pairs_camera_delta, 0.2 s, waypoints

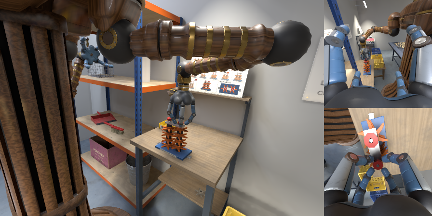R 105 76 827, -4 96 27, 99 7 -9, 40, tips 0 -30 179, 30 -1 178, 0 30 179, -29 0 179. L -404 -344 941, 73 17 -66, -50 -52 -69, 195, tips 0 110 179, 110 0 179, 0 -110 179, -110 0 179. Base. Camera 495, 4 -96 -28

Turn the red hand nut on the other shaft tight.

R: position x=-1 y=+0 z=+1 rotation rx=+1.0 ry=-22.7 rz=-6.3 grip=+1 thumb thumb_x=+0 thumb_y=+0 thumb_z=+0 index index_x=+1 index_y=+1 index_z=+0 middle middle_x=+0 middle_y=+1 middle_z=+0 ring ring_x=-1 ring_y=+0 ring_z=+0 | L: position x=+0 y=+0 z=+0 | base forward=+0 left=+0 turn_left=+0.0
